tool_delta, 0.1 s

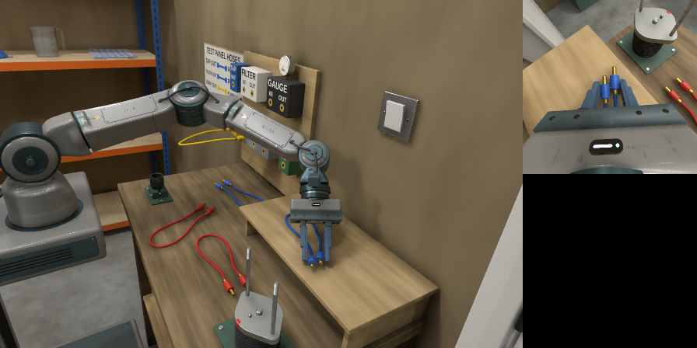R 139 475 599, 0 72 -69, -99 7 7, 36. Camera 582, 2 43 90, 100 -5 0

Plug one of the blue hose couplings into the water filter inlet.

R502500502500500500501
